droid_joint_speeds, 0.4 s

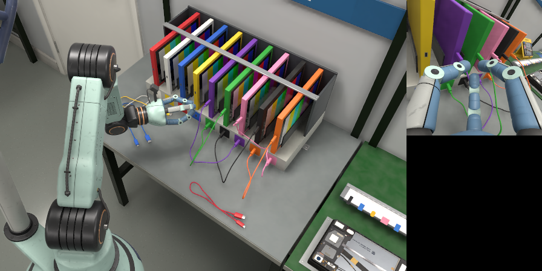R joints -35 43 119 -109 85 -95, 515 101 188, 82 -57 -9, -58 -81 -14, 14, tips 0 -15 147, 13 7 147, -13 8 147. Torso joints 281. Base. Camera -177 -497 1205, 48 38 -79, 61 -79 -1

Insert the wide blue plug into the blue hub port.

[0.00, 0.00, 0.00, 0.00, 0.00, 0.00, 0.90, 0.000, 0.000, 0.000, 0.000, 0.000, 0.000, 0.000, 0.000, 0.000, 0.000, 0.001, 0.148, 0.000]
